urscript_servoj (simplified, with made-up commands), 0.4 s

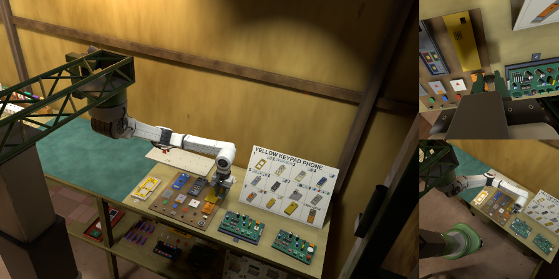R joints 1 52 83 87 -51 -94 -86, 624 -373 938, 0 1 -100, 5 -100 -1, 25. Torso joints 591. Base. Camera -507 -770 2084, 76 32 -57, 43 -90 7
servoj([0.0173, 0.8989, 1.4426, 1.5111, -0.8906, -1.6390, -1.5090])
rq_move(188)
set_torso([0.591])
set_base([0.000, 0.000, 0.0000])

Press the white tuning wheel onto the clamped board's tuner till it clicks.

servoj([0.3421, 0.9439, 1.3228, 1.2598, -0.9024, -1.5817, -1.5653])
rq_move(255)
set_base([0.000, 0.000, 0.0003])
